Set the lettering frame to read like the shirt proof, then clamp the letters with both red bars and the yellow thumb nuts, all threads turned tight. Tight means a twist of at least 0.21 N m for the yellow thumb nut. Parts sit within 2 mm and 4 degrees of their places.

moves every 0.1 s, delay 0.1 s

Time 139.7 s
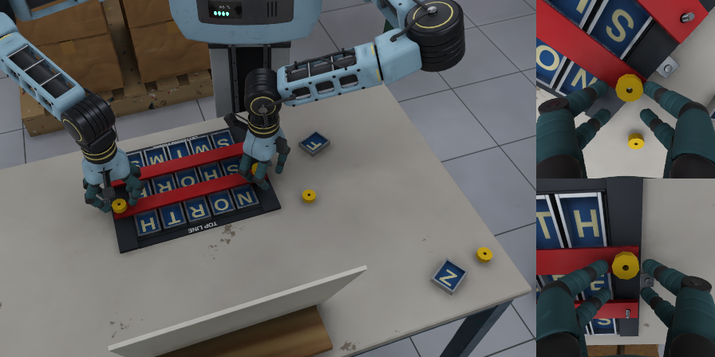C551 R422710413500600500408500460036t519474631i519526631m481526631r481474631e370635465 L497711428501600500547500588036t518526632i519474631m481474631r481526631e569630436

R494500491500423501500 L500500513500424500500e500502500
R496499489500423501500t500504500i500494500m500495500r500505500 L497500512499423500500t500494500i500505500m500504501r500495500
R499499489500424500500 L495500511499423500500
R501499490500433500500t500504500i500494500m500495500 L494500510499433501500t500494500i500505500m500504500r500495500
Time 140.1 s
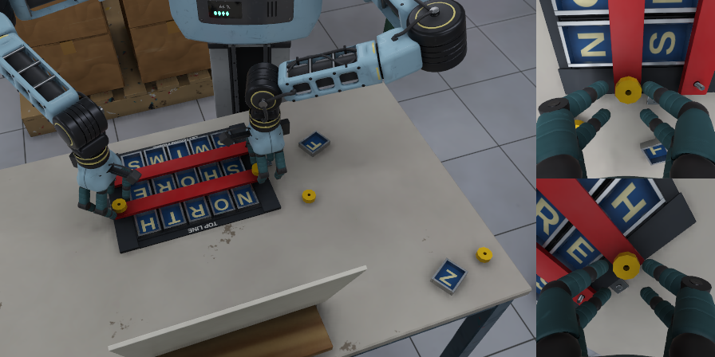C551 R419710409500600500474500403034t519475631i519525631m481525631r481475631e370635464 L497710432501600500460500592034t518525632i519474631m481474631r481525631e569631436

R502499494500456500500t500504501m500496500r500504500 L496500506500456501500t500499499i500505500m500505500r500496500
Rt500500501i500497499m500498499r500502500 L499500503500479500500t500495498i500505499m500507498r500494498
Rt500508497i500484494m500486495r500514495 Lt500490496i500513495m500514495r500487495
Rt500515493i500473488m500476489r500523489 L501499502i500513495m500513495r500487495
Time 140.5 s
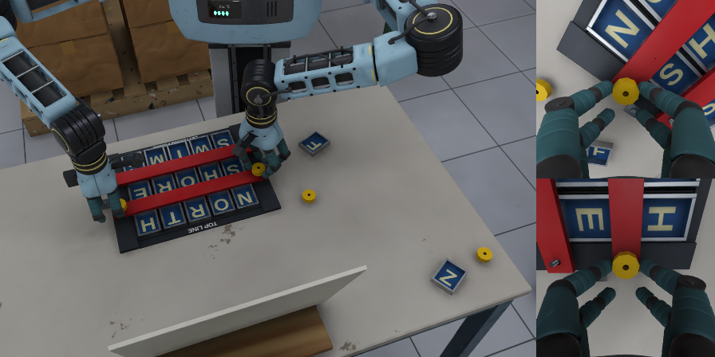C551 R419710406500600500533500406027t519479632i519521632m481520631r481480631e371635463 L495711434500600500415500553025t518520631i519480631m481480631r481519631e568633436

Rt500516493i500473487m500477489r500522489 Lt500492498i500510497m500506498r500493498
R501499502500501500500i500473488m500486493r500514493 L501499502500502501500t500490498i500512496m500504499r500495499
R501498505500519500500t500523489i500461477m500478486r500521487 L504499500500520501500t500484494i500523490m500512494r500488494e501497501
R500498509500544500500t500527486i500457471m500474481r500526482 L507499497500544500500t500477489i500533482m500521487r500479487e502493501
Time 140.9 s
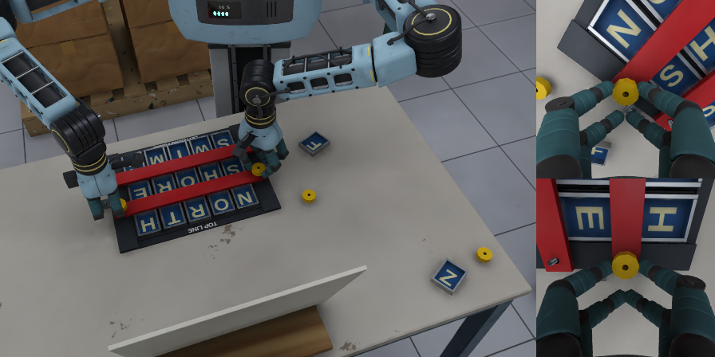C551 R419711406500600500534500406022t518481630i519519631m481505625r481494625e371635463 L495711434501600500415501552022t518518631i519481630m481491627r481508627e568633436

R502498513500564500500t500529485i500455469m500472479r500528480 L508499494500564500500t500475487i500537478m500523485r500477485
R504498514500573500500 L508499491500573500500t500472485i500540474m500525482r500475482
R507498513500576500500 L507499489500576500500t500471484i500541472m500527480r500474480
R509498512500577500500 L505499488500576500500r500474480e499497500
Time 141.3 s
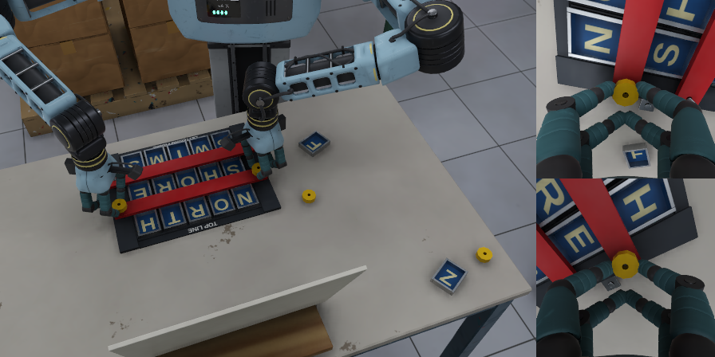C551 R419711409500600500474500403020t518482629i519518631m481505625r481495625e370635464 L496711433500600500460500592019t519517630i519482630m481494626r481504626e569631436

R511498509500577500500 L502499487500576500500e496496499
R513498507500577500500e502498497 L500499486500576500500e496497499
R514498504500576500500 L497499487500576500500e494498498
R514498501500576500500 L494499488500576500500e491499497
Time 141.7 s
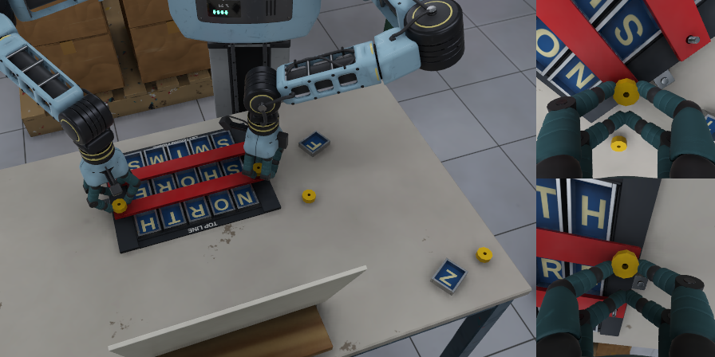C551 R422711413500600500408500460020t518482629i519518631m481505625r481495625e370636465 L496711430501600500546499589018t519517630i519483630m481495626r481504626e568630436

R513498498500576499500 L492499489500576500500e488499496
R512499495499576499500 L491499491500576501500e490499497
R510499493499576500500 L489499493499576501500e489500497
R508498491499576500500 L488498495499576501500e488501497
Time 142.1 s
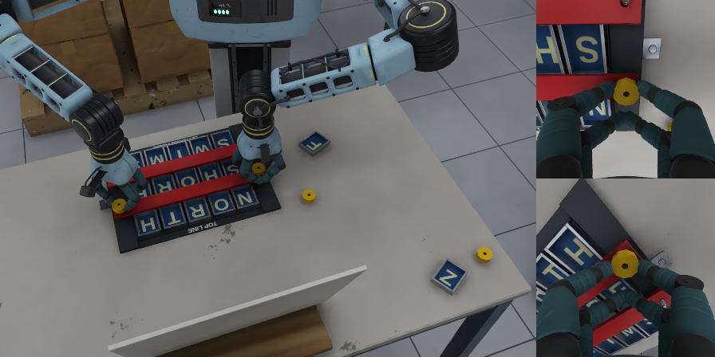C551 R426711413500600500411500546020t518481629i519518631m481505625r481495625e372635462 L494711428501600501598499519019t520517630i519483630m481495626r481504626e565630435

R506498489500576500500 L488498498499576500500e488500497
R503498488500576500500 L488499500499576500500e491499498
R500499488500577500500 L489499503499576501500e491500498
R497498488499577500500 L490498505500577501500e495498499
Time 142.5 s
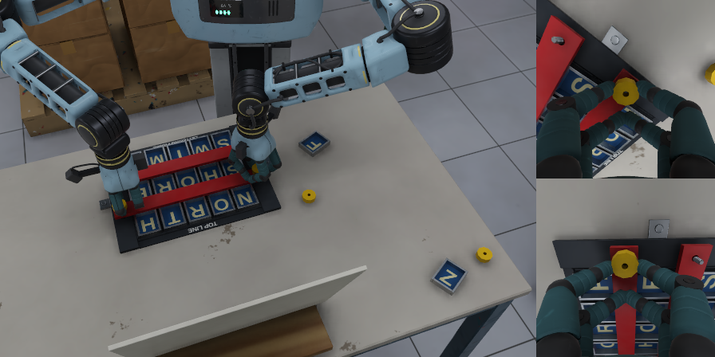C551 R429711409500600500480500598020t518481629i519518631m481505625r481495625e374636458 L491711429501600501577500436019t520517630i519482630m481495626r481504626e562630434

R494498490499576500500 L492498507500577501500e496498499
R491498491499576500500 L494498509499577500500e496499499
R489498494500576500500e499502501 L496498510499577501500e500497500
R488498496500576500500 L498498511499577501500
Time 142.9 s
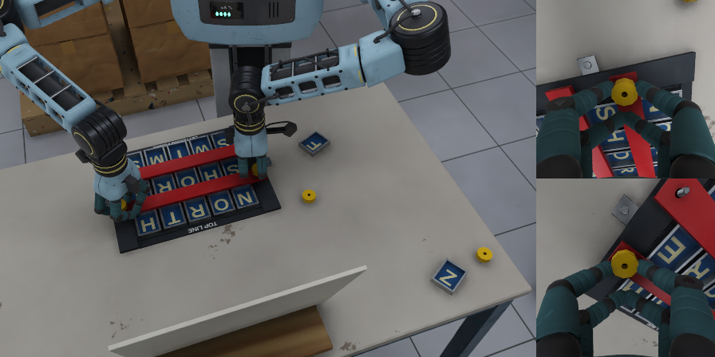C551 R428711405500600500564500577020t518481630i519517631m481505625r481495625e375636457 L490711431501600501499501400018t520516629i519481630m481495626r481504626e561630434

R487498499500576500500 L501498510500577501500
R487498502500575500500t501525488i499462476m500476483r500524484 L503498510500575500500t499477488i500538478m500523484r500477484
R490498504500558500500t501511496i499482493m500489494r500511494 L503498508500558500500t500490496i500517493m500510494r500490494e504497501
R494498505500534500500t500499500i500501500m500501500r500499500 L501498506500535500500t500501500i500499500m500499500r500501500
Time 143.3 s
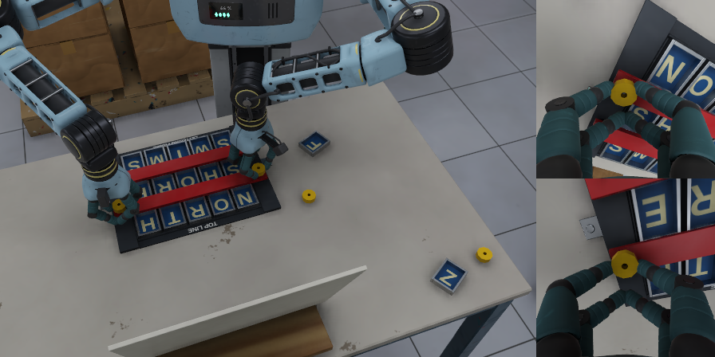C551 R424711403500600499600500499020t518481630i519517631m481505625r481495625e373638459 L491711434501600500422501438018t519515629i519481630m481494626r481504626e562630434

R500498504500496500500t500497500i500502500m500503500r500497500 L497498502499497501500t500503500i500498500m500497500r500503500
R506499503501463501500t500496500i500504499m500504500r500496500 L494499499499464501500t500505500i500497500m500496500r500504500
R510499503501440501500t500494500i500505499m500512502r500488502e506497491 L492500496499440501500t500509501i500495500m500489503r500513503e494503498
R512500503500430501500t500496501i500505500m500514504r500486504 L492500493500430500500t499507501i500495500m500486504r500515504e493503498
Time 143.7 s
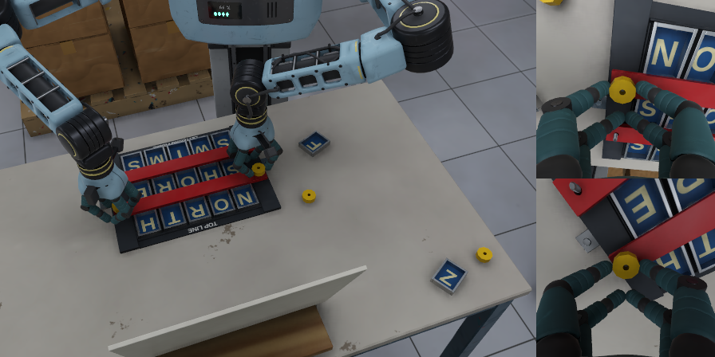C551 R423710404500600499599500486028t518478630i519522631m481508626r481492626e373638460 L491711435500600500414500449027t519519630i519476631m481491626r481507626e562629434

R511500505500428500500i500503500m500513504r500487504 L494500490500428500500m500487504r500514504e495501499
R510500507500427500500t501500501m500509503r500491503e503498496 L497499489500428500500i500501500m500491503r500509503
R509499509500427500500m500506502r500494502 L500499489499428500500r500506501
R508498511500427500500 L502499490499427500500m500497501r500503501
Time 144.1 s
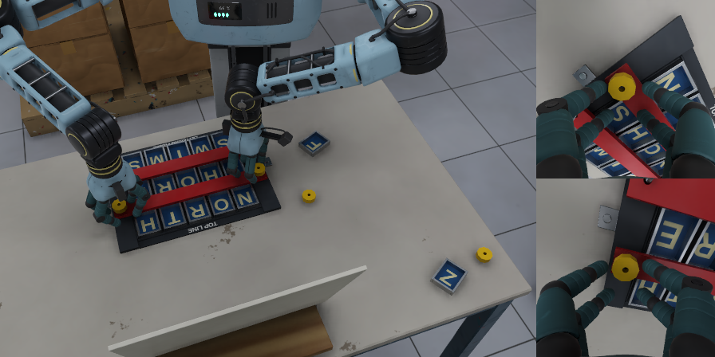C551 R426711405500600500577500563036t518474631i519526631m481522630r481478630e374637458 L488711432501600500479500402037t519525631i519472631m481477630r481522630e560630434

R505499512500428500500 L505500491499427500500m500498500r500502500
R502499512500428500500 L507500491499427500500
R499500512500428500500m500501500 L509499492500428500500r500501500e509500502
R498500512500427500500e495497506 L510500494500428500500e510498502
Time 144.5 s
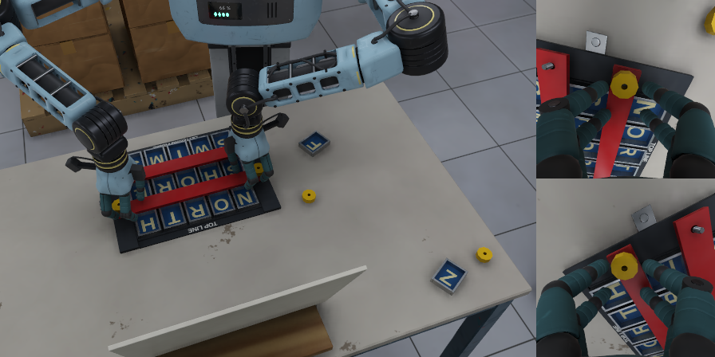C551 R428711408500600500503500600036t519474631i519526631m481525631r481475631e374637459 L489711428501600500560499420035t518525631i519474631m481475631r481525631e561631434

R495500512500427501500e495497507 L512499497499428500500
R494499510499427500500e494495508 L512499499499427500500
R492499508500427500500 L512500502499427500500
R490499505500428500500 L512500504500427501500
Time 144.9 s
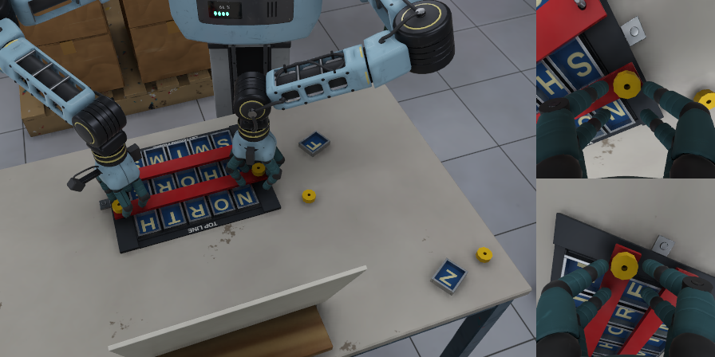C551 R427711412500600500426500568036t519474631i519526631m481526631r481475631e372636461 L493711426501600500600499493035t518525631i519474631m481474631r481526631e564630435

R489499503500428501500 L511500506500427501500
R489499501500428500500 L510499508500428500500e509500503
R490499499500427500500 L508499510500428500500e505499502
R490499496500427500500 L506499511500428500500e505499502
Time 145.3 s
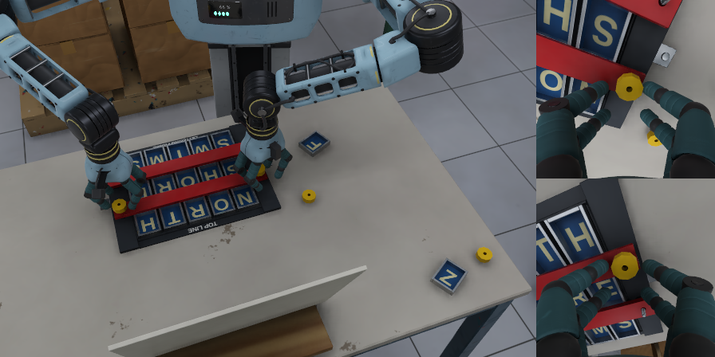C551 R423711413500600500401500490036t519474631i519526631m481526631r481475631e370636464 L496711427500600500571500571036t518526631i519474631m481474631r481526631e568631436

R491499494500427500500 L503500512499427500500e503502501
R493500492500427500500 L502500512500427500500e503503501
R495499491500427500500e502497494 L499500512500427500500e500504500
R498499490499427500500t500504500i500497500m500496500r500504500e504496492 L497500512500427500500t500497500i500503500m500503500r500497500e498503499
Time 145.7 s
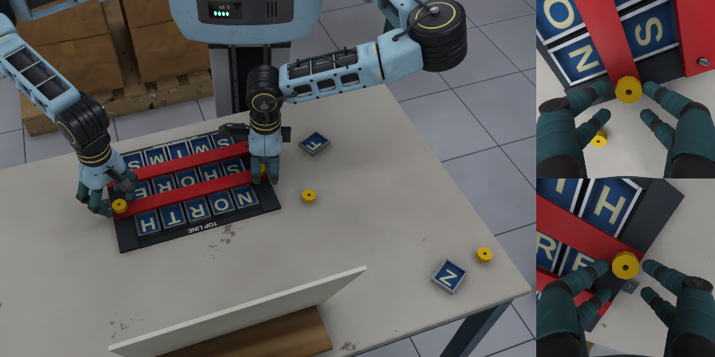C551 R420711411500600500443500418036t519474631i519526631m481526631r481475631e369636465 L497711431500600500494500600036t518526631i519474631m481474631r481526631e569631436

R500499490499428501500t500505500i500496500m500495500r500505500 L494500511500427500500t500496500i500505500m500505500r500495500e496505498
R502499490499429500500t500505500m500495500r500505500 L492499509499429500500i500505500e492503497
R503499493500447500500t500504500i500496500m500495500r500504500 L494500506499447500500t500496500i500505500m500505500r500496500
R502499496500469500500i500496500 L497499504500470500500t500499500i500502500m500502500
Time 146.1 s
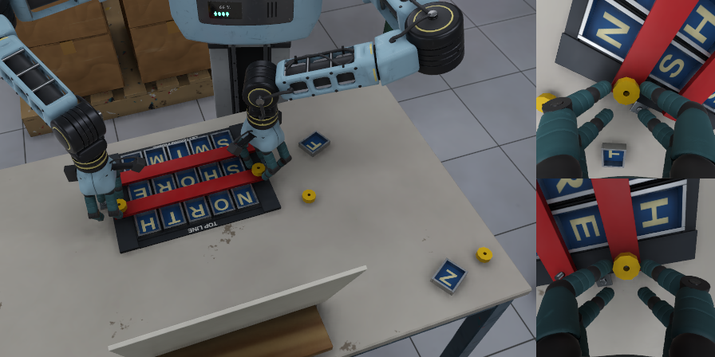C551 R419711407500600500524500403028t519479631i519523631m481522631r481479631e371635463 L496711434500600500421500561028t518522631i519478631m481478631r481522631e568632436

Rt500502499m500496499r500504499 Lt500490497i500516495m500515495r500484495
Rt500509497i500487496m500487495r500513495 L501500502500497500500t500482493i500529487m500528487r500472487
Rt500515494i500479491m500479491r500521491 Lt500485494i500525489m500522490r500478490
Rt500514495i500480492m500484493r500517493 Lt500490496i500518492m500506497r500494497
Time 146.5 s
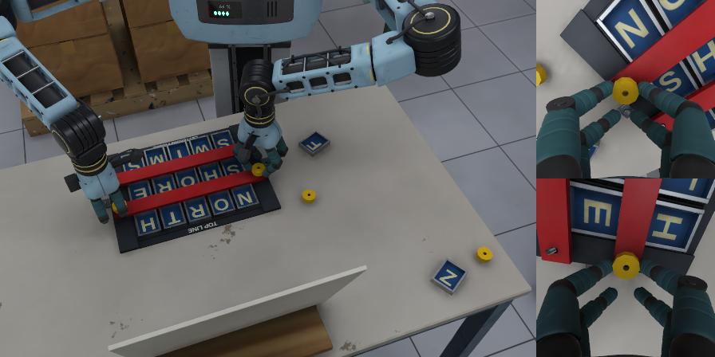C551 R419711406500600500549500413024t519480631i519521631m481516630r481484630e371634462 L495711435500600500407500538021t518519630i519481631m481492627r481508627e567632436

Rt500513496i500482494m500492497r500508497 L501499502t500491497i500516493m500502499r500498499
R501499503500510500500t500517493i500475489m500488494r500512494 L502499501500510500500t500486495i500524489m500509496r500491496
R499499506500533500500t500527487i500462478m500476484r500524484 L505499499500532500500t500476489i500536478m500522486r500478486
R499499510500555500500t500530483i500457471m500471478r500529478 L508499496500555500500t500472485i500541472m500527480r500473480
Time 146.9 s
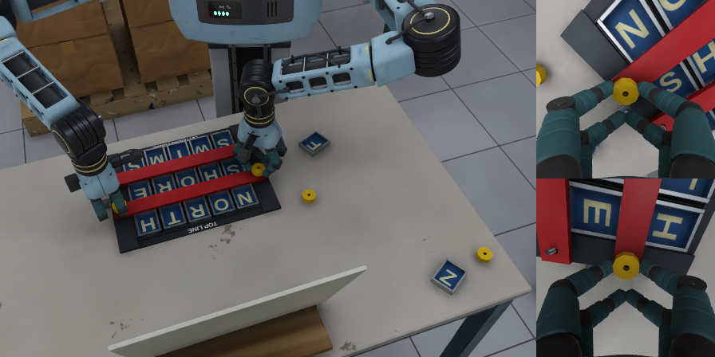C551 R419711406500600500547500412022t519482630i519520630m481506626r481494626e371634462 L495711435501600500408501539021t519519630i519482630m481494626r481506626e567632436

R500499512500570500500t500531483i500457471m500471478r500529478 L509499494500570500500t500471484i500543470m500528479r500472479e508495503
R502499513500575500500e497502505 L508499492500575500500m500528479e505494502
R505499512500576500500e497501503 L507499490501576500500i500542471e502495501
R507499511500576500500e499498501 L504499488501576500500t499471485e500496500
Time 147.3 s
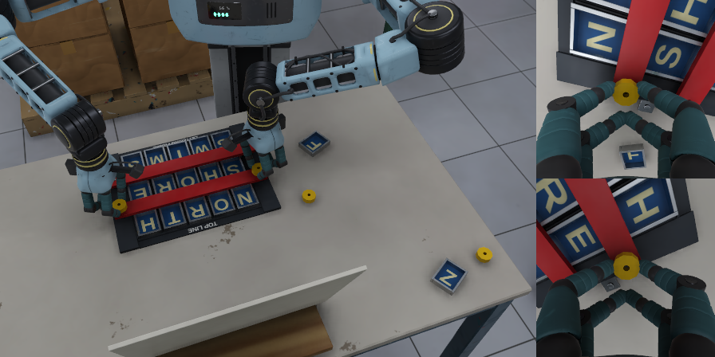C551 R419711409500600500478500403020t519483630i519519630m481505626r481495626e370636465 L497711433500600500456501590019t519518629i519483630m481495626r481505626e569631436

R509499509500577500500 L502499487500576500500e497497499
R510499507500577500500 L500499487500576500500
R512499505500577500500 L497499487500576500500
R512499502500577500500 L495499488500576500500
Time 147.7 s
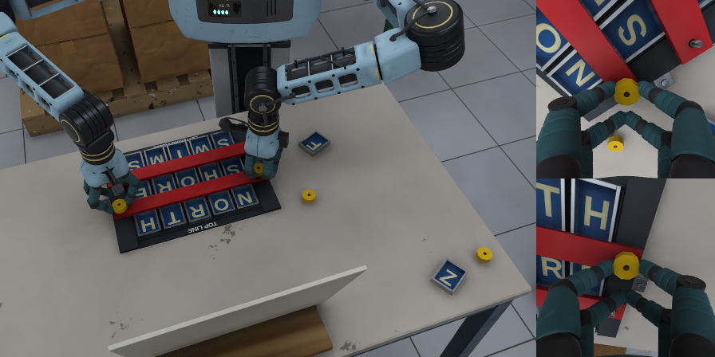C551 R422711413500600499410500456020t519483630i519519630m481505626r481495626e370635464 L496711430500600500542499591019t519519630i519484630m481495626r481505626e568630436

R512499499500577499500 L493499489499576500500e492498498
R511499497500577499500e505503491 L491499491499576501500e489499497
R510499495500577499500e506501491 L490499493499576501500e488499497
R509499493500577500500e507498490 L489499495500576500500e490499497
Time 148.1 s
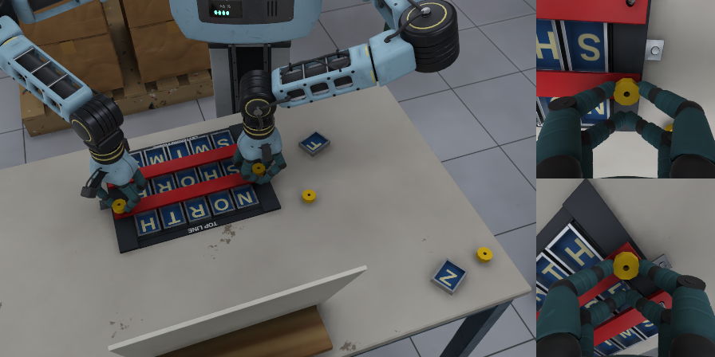C551 R426711412500600499410500543020t519482630i519519630m481505626r481495626e371637462 L494711428501600500597499525019t519518630i519484630m481495626r481505626e565631435

R506499491500577500500e507501491 L489499497499576500500e488500497
R504499490500577500500e507502492 L488499500499576501500e491499498
R501499489500577499500e505501493 L489498502499577501500e491499498
R499499490500577499500e503501495 L490498504499577501500e491500498
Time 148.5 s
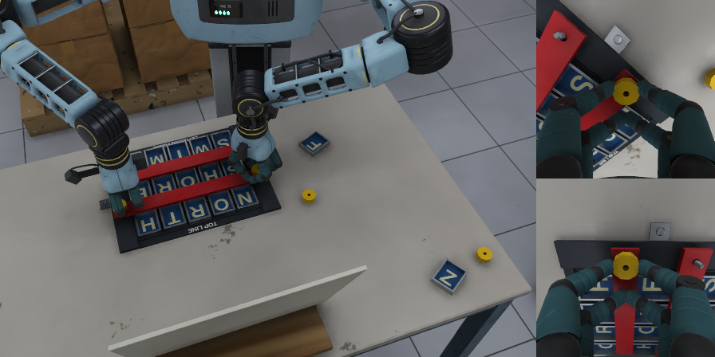C551 R428711409500600500478500597020t519482630i519519630m481505626r481495626e374637459 L491711429501600501580500441019t519518630i519483630m481495626r481505626e562631434

R496499490500576500500e503500496 L492499506499577501500e495498499
R494499492500576500500 L493499508500576501500
R492499494500577500500 L496499509500576501500
R491498496500572500500 L497499510500572501500
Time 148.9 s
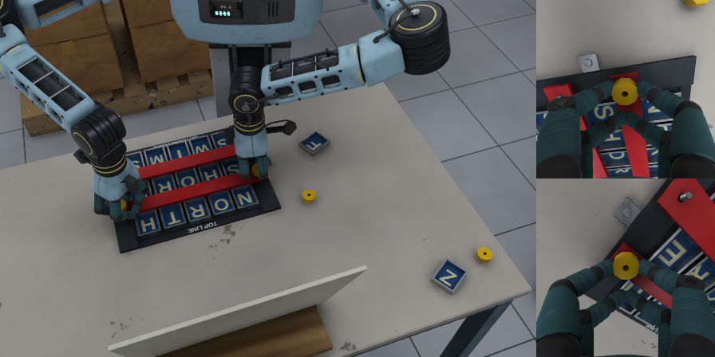C551 R427711405500600500562500579020t519482630i519519630m481505626r481495626e375637458 L490711431501600501504501400019t519517629i519482631m481495626r481505626e561630434

R492498498500560500500 L498499509499560501500e499497500
R494499500500543500500 L499499507499544501500
R497499501500525500500 L498499505499525501500
L497499503500512501500
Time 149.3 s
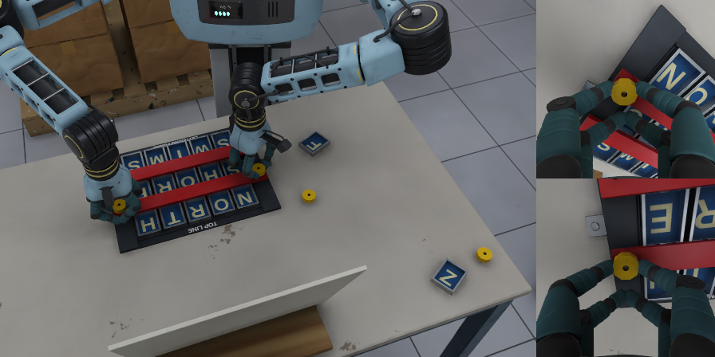C551 R424711403500600500598500517020t518482630i519518630m481505626r481495626e374637458 L491711433501600500437501422019t519516629i519481631m481495626r481505626e561629434

hold
hold
hold
R498499502500517500500 L498499504499517501500
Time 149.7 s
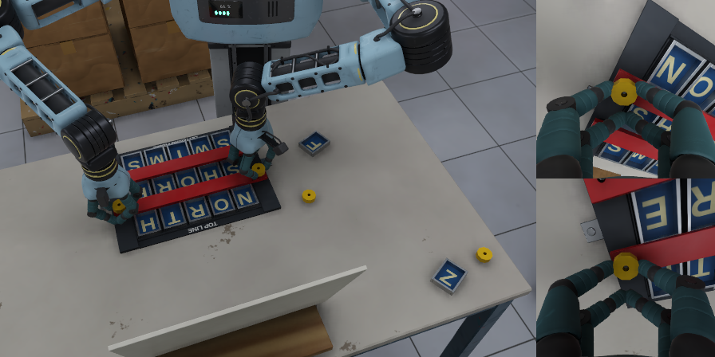C551 R424711403500600500600500508020t518483630i519518630m481505626r481495626e374638459 L491711434501600500430501429019t519516629i519481631m481495626r481505626e562629434

R496499502499531500500 L500499506499531501500
R496499502499530500500t500530484 L500499505500530501500
L499499504500519500500i500544469
hold
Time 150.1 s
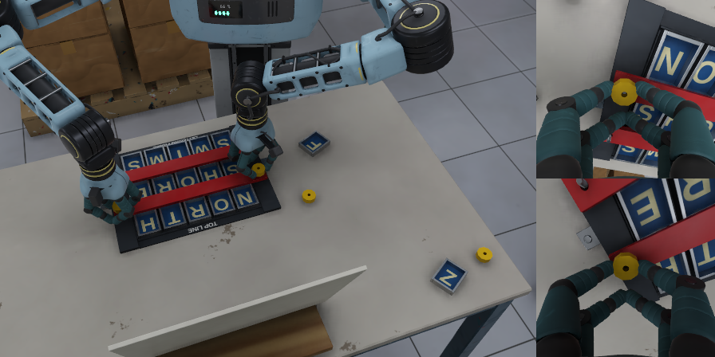C551 R423711403500600500599500484020t518483630i519518630m481505626r481495626e373638460 L491711434501600500415500447019t519516629i519481631m481495626r481505626e562629434

hold
hold
R498499502500516499500 L500499504500518501500
R496499503500529499500 L502499505500531501500
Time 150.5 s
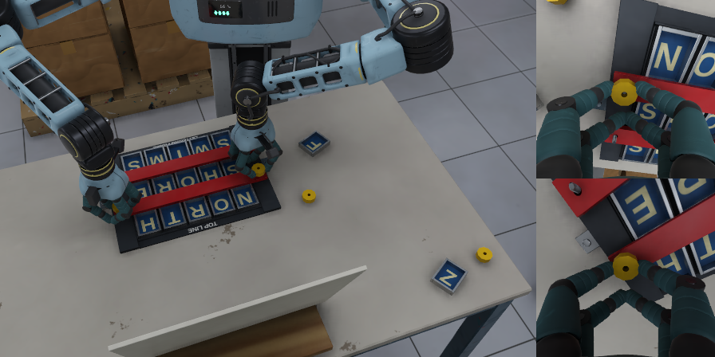C551 R423711404500600499598500479020t517483630i519518630m481505626r481495626e373638460 L491711434501600500412501452019t519516629i519481631m481495626r481505626e562629434

R496499503500528500500 L502499505500530501500
R498499503500517500500 L501499504500519501500
Rt502530484i499457470
hold
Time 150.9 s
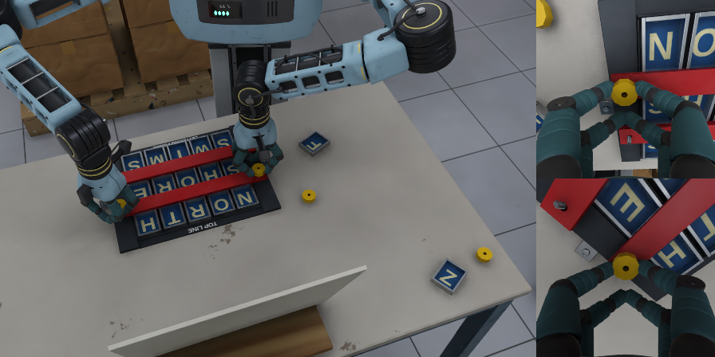C551 R422711404500600500589500454020t516483630i519518630m481505626r481495626e372638461 L492711435501600500402501478019t520516629i519481631m481495626r481505626e563629435

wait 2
Ri499457470
Ri498457470
Ri498457470
Ri498457470
Ri498457470
Ri498457470
Ri498457470
Ri498457470
Rt503529485i497457470
Ri497457470 L499499504500500500500t499485494i500526488m500515491r500485491
Ri497457470 L498499504500498500500t500501500i500501500m500501500r500501500
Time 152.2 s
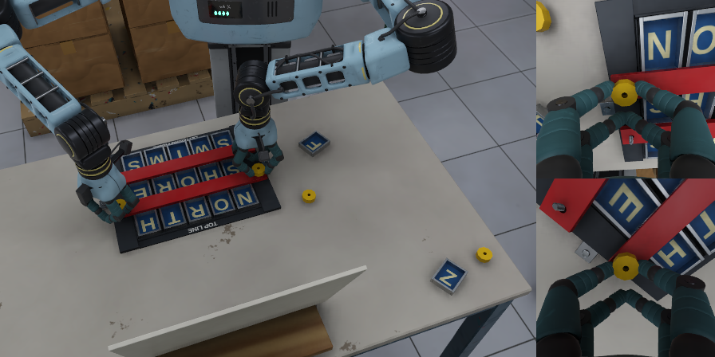C551 R421711404500600500589500453020t517483630i519518630m481505626r481495626e372638461 L493711435501600500402501480018t520516629i519482631m481495626r481505626e564629435

Ri497457470 L497499503500487500500t500502500i500498500m500498500r500502500e495498499
Ri497457470 L494499501500468501500t500504500i500497500m500496500r500503500
R500499502i497457469 L493500499499451501500t499507501i500495500m500489502r500510502
Ri497457469 L492500496499442501500t499508501i500495500m500486504r500514504
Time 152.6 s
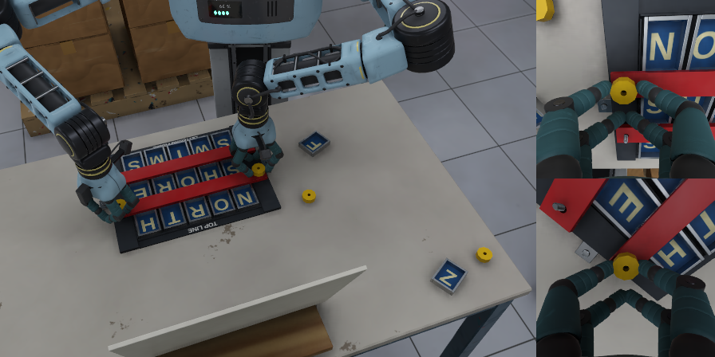C551 R421711404500600499589500453020t518483630i519519630m481505626r481495626e372638461 L492711435501600500406501466026t520519630i519477631m481492626r481508626e563629435

Ri497457469 L493500494499439500500t499504501i500496499m500486504r500514504e492502498
Ri497457469 L494499493500439500500i500499500m500490503r500510503e495500499
Rt501529485i497457469e501496497 L497499492500438500500t500496501i500505500m500500502r500500502e495500499
Ri497457469 L498499492500438500500t500496500i500505500m500503501r500497501
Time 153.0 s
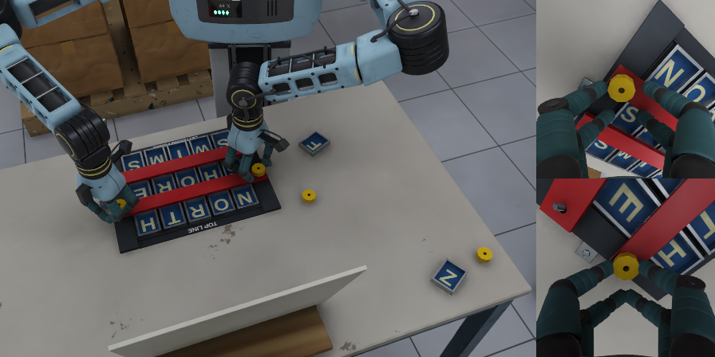C551 R421711404500600499588500453020t518483630i519519630m481505626r481495626e372638461 L489711433501600500450500413037t519526631i519473631m481478630r481522630e560630434

Ri497457469 L500499493499449500500t500495500i500505500m500504500
Ri497457469 L500500496499468500500t500497499i500505499m500504499r500496499
Ri497457469 Lt500490496i500516494m500515494r500486494
Ri497457469 Lt500484494i500526489m500524489r500476489
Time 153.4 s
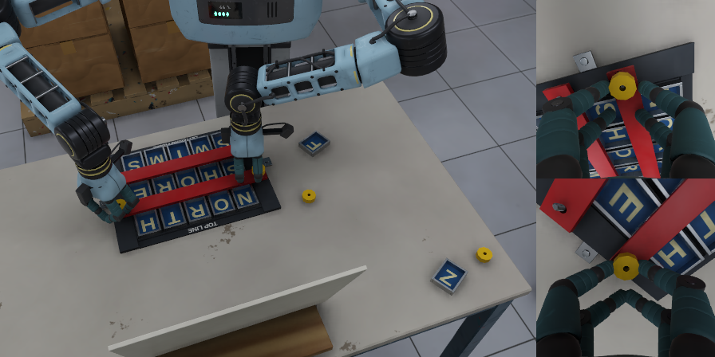C551 R421711404500600499588500453020t518483630i519519630m481505626r481495626e372637461 L488711430501600500509500400028t519520631i519477631m481481631r481519631e560630434

Ri497457469 Lt500486494i500527488m500522489r500478489
Ri497457469 Lt500491497i500520493m500508497r500492497
Ri497457469 L501499501500504500500t500490497i500523492m500508497r500492497
Ri497457469 L501499504500520500500t500480491i500536481m500520488r500480488
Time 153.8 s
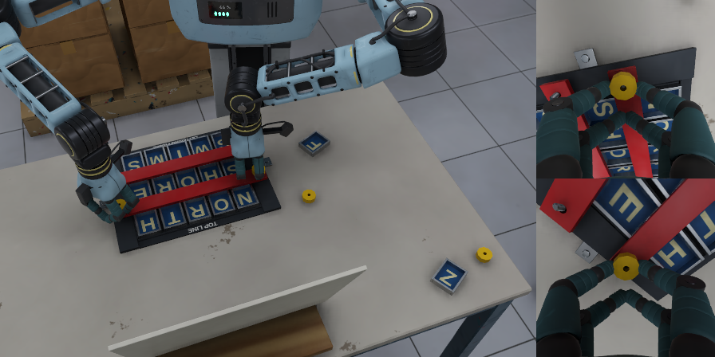C551 R421711404500600499588500453020t518483630i519519630m481505626r481495626e372637461 L488711430501600500513500401021t519516629i519479630m481494626r481506626e560631434

Ri496457469 L501499506500535500500t500474486i500544472m500529479r500471479
Ri496457469 L501499506500534500500t500474485i500544471m500529478r500471478
Ri496457469 Lt499473485i500545470m500529478r500471478
Ri496457468
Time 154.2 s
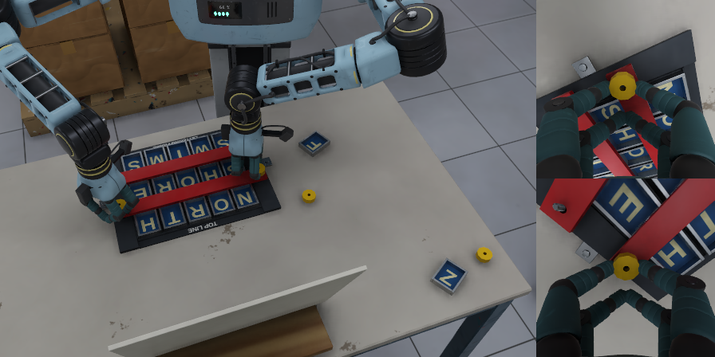C551 R421711404500600499588499453020t518483630i519519630m481505626r481495626e372637461 L488711431500600500485500401020t520515629i519479631m481495626r481505626e560631434

Ri496457468
Ri496457468
Ri496457468
R500498502t501515494i497475488m500484491r500516491 L502498501t499486494i500526489m500516490r500484490
R500496502t500499500i500499500m500501500r500501500 L502496501t501500500i500499500m500500499r500501500
R500493502t500498500i500502500m500502500r500498500 L501493501t500502500i500498500m500498500r500502500e499495500
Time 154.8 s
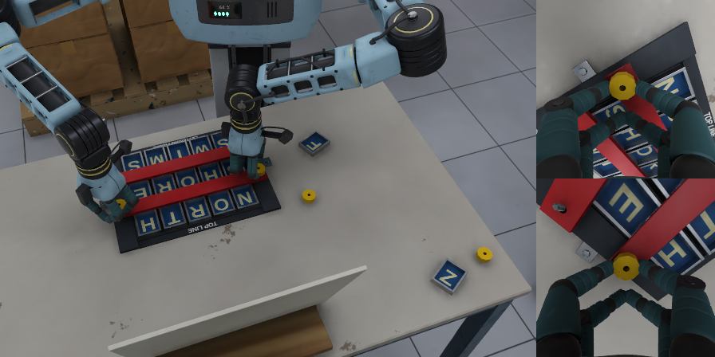C551 R421711404500600500588500453020t518483630i519519630m481505626r481495626e372637461 L488711432500600500479500402020t520515629i519479631m481495626r481505626e560631434

R501489501t500496500i500503500m500504500r500496500 L501490501t500504500i500496500m500496500r500504500e501491501
R501485501t500493500i500505499m500511501r500488501 L501486501t499507501i500495500m500488502r500511502
R501481501t500493501i500506500m500514503r500485503 L501482501t499507501i500494499m500486503r500514503
R506482502500495500500t500496501i500502500m500513503r500486503 L507482498500498500500t499505501i500499500m500486503r500514503
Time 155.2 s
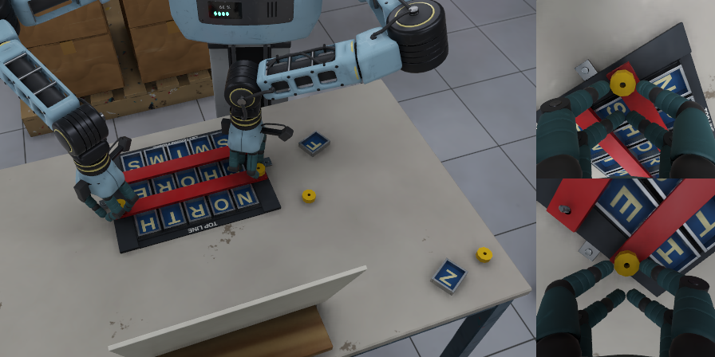C551 R421708404500600499588500452029t518478630i519523631m481510627r481490627e372637461 L488708432500600500478500402030t520520630i519474631m481490627r481510627e560629434

R517488504500487500500m500509503r500490503 L517488493500492500500t499503501i500502500m500490503r500510503
R534493507500474501500m500506502 L534493486500483500500
R551493509500460501500 L552494478500474500500
R565493512500449501500 L566493472500467500500r500502500e554495523
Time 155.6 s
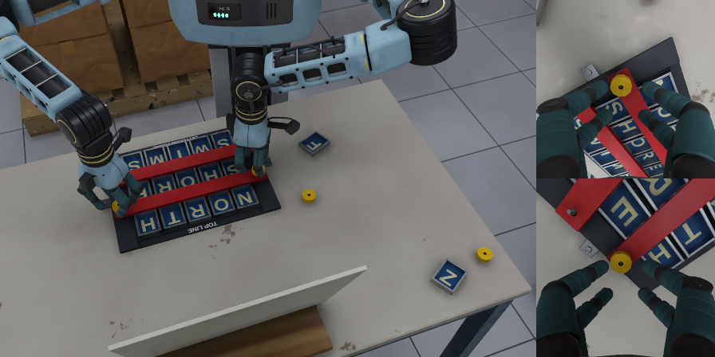C551 R426704405500600499593499464036t518474631i519526631m481523631r481476631e373636459 L493704430500600500486500401036t519526631i519473631m481476631r481524631e566626436

R574494514501442500500r500499500 L575494469500463500500m500499500e556497529
R578496515501438500500m500501500r500499500 L578496467500460500500m500499500r500501500e553498533
R579498516500436500500 L580498466500459500500e548502535
R579498515500436499500 L580498465500459499500e541503534
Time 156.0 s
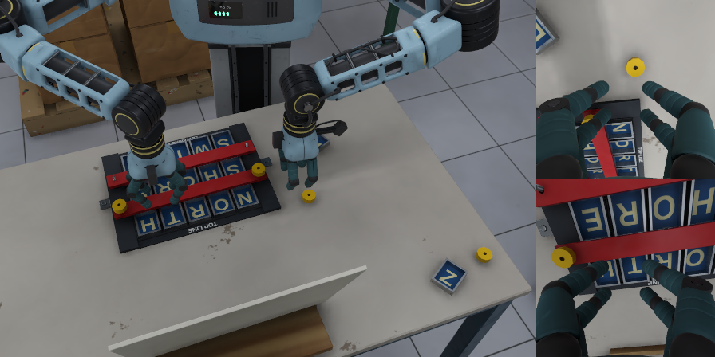C551 R449702409499600500596501527035t518474631i519526631m481525631r481475631e384635447 L516702419500600500526500404036t519526631i519474631m481475631r481526631e585625445

R579498515500436499500 L580498465500459499500e533504531
R579499516500436499500 L580499465500459499500
R579500516500436499500 L581499464499458499500
R578501516500436499500 L581500464499458499500
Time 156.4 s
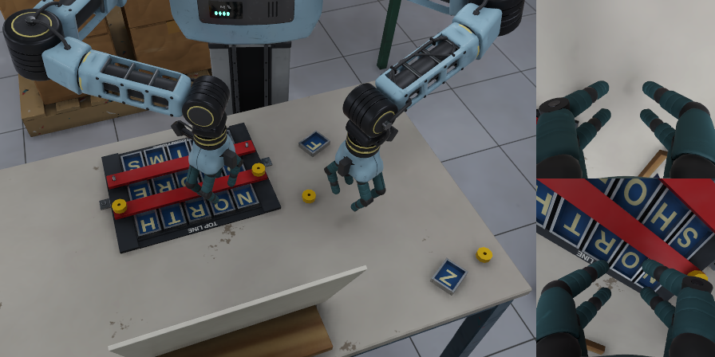C551 R476701413499600500551500586035t518474631i519526631m481526631r481474631e404635436 L543701406499600501568501427036t519526631i519474631m481474631r481526631e598627456

R578501515500436499500 L580500464499458499500
R576502515500438499500 L580501465500459499500e503503504
R573504514500440499500 L580501465500459498500e497502496
R564509512499448499500 L578501465499459498500e492504488
